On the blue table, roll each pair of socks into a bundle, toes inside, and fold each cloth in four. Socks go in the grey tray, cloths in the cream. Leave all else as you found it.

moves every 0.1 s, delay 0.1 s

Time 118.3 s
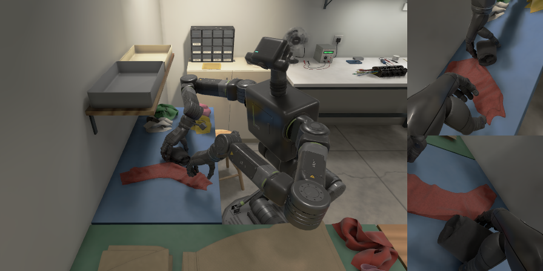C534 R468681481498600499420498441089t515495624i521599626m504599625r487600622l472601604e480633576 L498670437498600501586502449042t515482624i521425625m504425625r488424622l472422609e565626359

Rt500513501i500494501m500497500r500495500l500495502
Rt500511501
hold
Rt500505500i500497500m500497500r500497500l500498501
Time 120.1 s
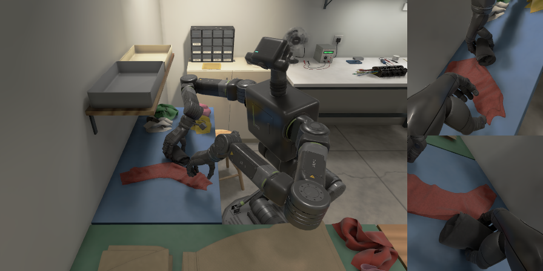C534 R468681481498600499420498441035t516526623i521575625m504578625r487575622l472577609e480633576 L498670437498600501586502449042t515482624i521425625m504425625r488424622l472422609e565626359

Rt500505500i500495500m500496500r500496500l500496500
Rt500505499i500495499m500496500r500496500l500496500
Rt500506499i500494499m500496500r500496500l500496500
Rm500496500r500496500l500496500
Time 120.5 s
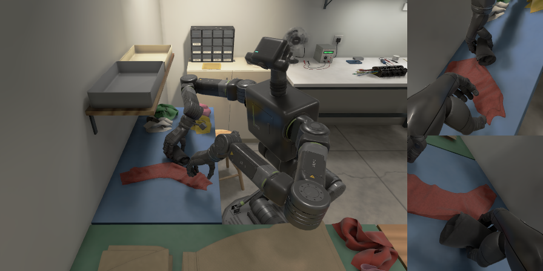C534 R468681481498600499420498441026t516530623i521570625m504572625r487570622l472572609e480633576 L498670437498600501586502449042t515482624i521425625m504425625r488424622l472422609e565626359

Rt500505499i500496500
Rt500505499i500496500m500497500r500497500l500497500
Ri500495500r500497500
Rt501505499m500498500l500498500
Rt501506499i499495499m500498500r500497500l500498500
Ri499495499m500497500l500498500
Rt500506499r500497500l500498500
Rt500507499i500494499l500498500
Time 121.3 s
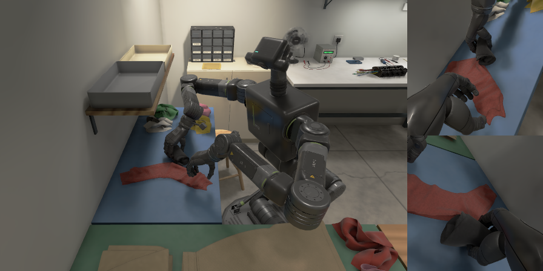C534 R468681481498600499420498441018t516533623i521566625m504566625r487564622l472566609e480633576 L498670437498600501586502449042t515482624i521425625m504425625r488424622l472422609e565626359

Rm500498499r500498499
Ri500494499m500498499r500498499l500498500
Rt501508498m500497500r500497500
Ri500494499m500497500l500498500
hold
Rt501509497i500493498r500498499
Rm500497499r500498499l500499500
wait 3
R503496504
R505494508
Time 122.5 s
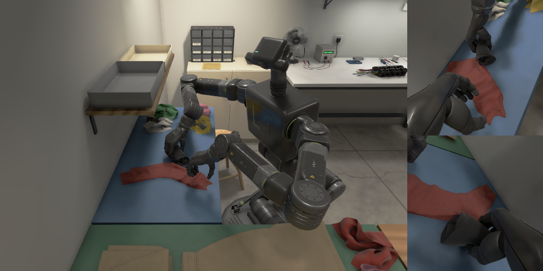C534 R468681481498600499420498441015t516534623i521564625m504563625r487561622l472561609e480633576 L498670437498600501586502449042t515482624i521425625m504425625r488424622l472422609e565626359

R505492510
R505491510
R507485505501500499500
R508479499501501498500
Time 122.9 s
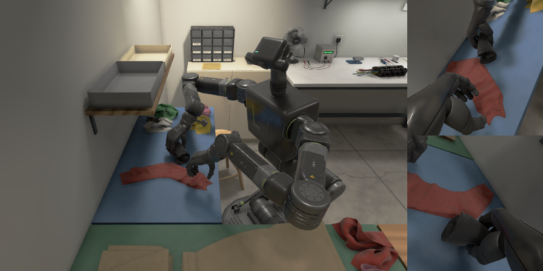C534 R470679485498600499420498441015t516534623i521564625m504563625r487561622l472561609e482631580 L498670437498600501586502449042t515482624i521425625m504425625r488424622l472422609e565626359

R509476496501501498500
R509476497501501498500
R510476497502501498500
R509478497502502498500e495484490
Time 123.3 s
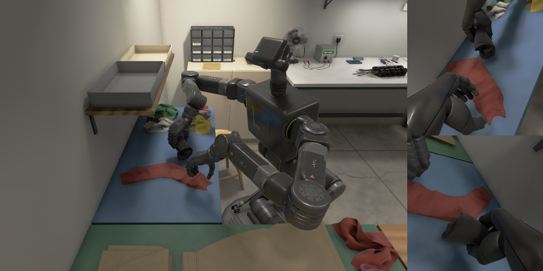C534 R473669484501600500419501442015t516534623i521564625m504563625r487561622l472561609e481627577 L498670437498600501586502449042t515482624i521425625m504425625r488424622l472422609e565626359

R505486498
R502494499
hold
hold
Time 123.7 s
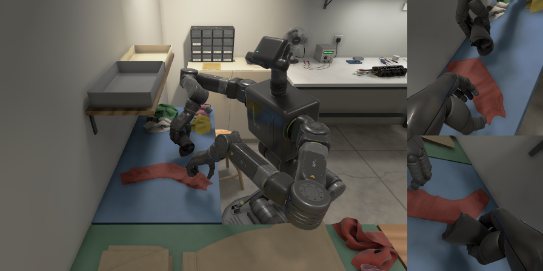C534 R476664484503600502418503443014t516534623i521564625m504563625r487561622l472561609e479622575 L498670437498600501586502449042t515482624i521425625m504425625r488424622l472422609e565626359

hold
R503483501499500502500
R505467502498501503500
R506461503498502503500
R506462502498502503500
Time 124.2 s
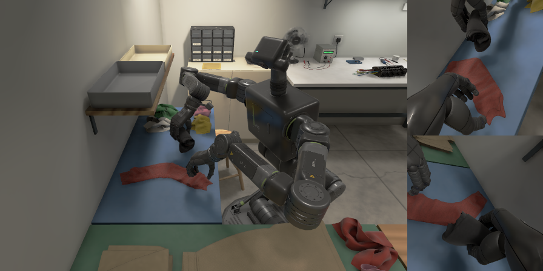C534 R476657484500600500417501444014t516534623i521564625m504563625r487561622l472561609e480620575 L498670437498600501586502449042t515482624i521425625m504425625r488424622l472422609e565626359

R506462502498502503500
R506461502498502503500
R505462502498501503500
R505462502498501503500
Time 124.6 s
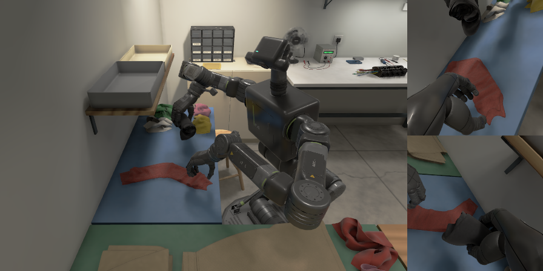C534 R478641485496600497416495446014t516534623i521564625m504563625r487561622l472561609e480612574 L498670437498600501586502449042t515482624i521425625m504425625r488424622l472422609e565626359

R504460504498502504500e505479499 Le500500499
R502458506497503506500
R502457507497504506500
R502458506496503506500
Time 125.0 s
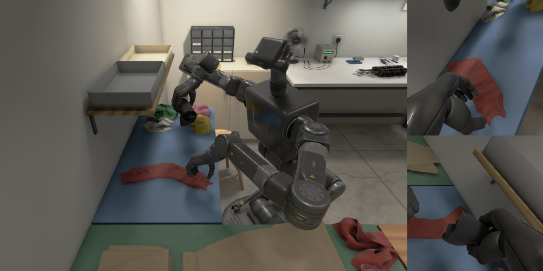C534 R479624486489599494415488449014t516534623i521564625m504563625r487561622l472561609e482604574 L498670437498600501586502449042t515482624i521425625m504425625r488424622l472422609e565626359

R502459506496503506500
R501458507497503507500
R502457506497503507500
R502458506497503506500e512478503
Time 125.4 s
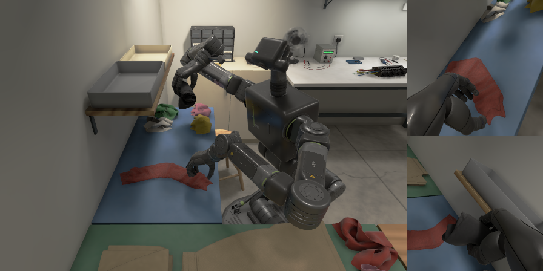C534 R479606489480597490414477454014t515534623i521564625m504563625r487561622l472561609e485596573 L498670437498600501586502449042t515482624i521425625m504425625r488424622l472422609e565626359

R502459506497503506500e516475505
R501459507496504507500e513480503
R497464507497504506500e507487498
R492469507498503505500e505491498
